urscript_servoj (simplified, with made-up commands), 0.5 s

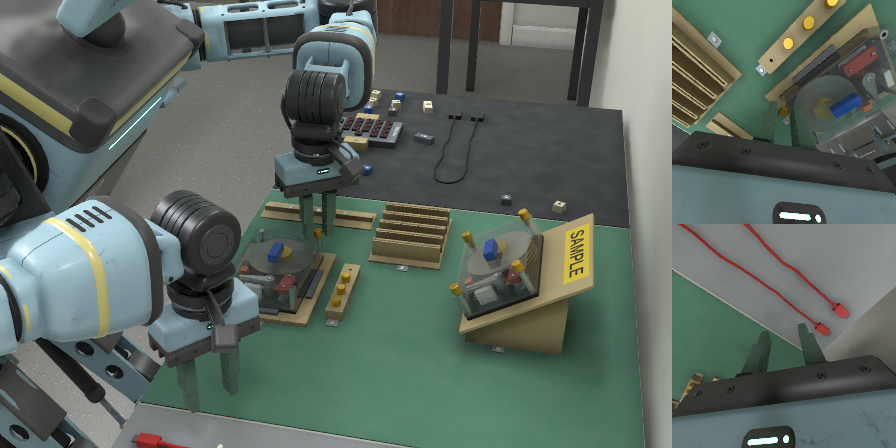R joints 147 72 -111 131 -84 86 98, 390 -318 73, 0 0 -100, -65 -76 0, 39. L joints 127 26 -91 117 -87 89 37, 415 65 64, 0 0 -100, -81 -58 0, 19. Torso joints 322. Base. Camera 715 -1060 765, -20 83 -51, 97 23 0
right: servoj([2.5583, 1.2619, -1.9428, 2.2945, -1.4642, 1.5078, 1.7125])
right: rq_move(166)
left: servoj([2.2102, 0.4565, -1.5888, 2.0433, -1.5097, 1.5572, 0.6398])
left: rq_move(210)
set_torso([0.322])
set_base([0.000, 0.000, 0.0000])

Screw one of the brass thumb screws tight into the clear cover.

right: servoj([2.5607, 1.2617, -1.9411, 2.2945, -1.4626, 1.5098, 1.7126])
left: servoj([2.2359, 0.4582, -1.6136, 2.0434, -1.4948, 1.5330, 1.7616])
set_torso([0.321])
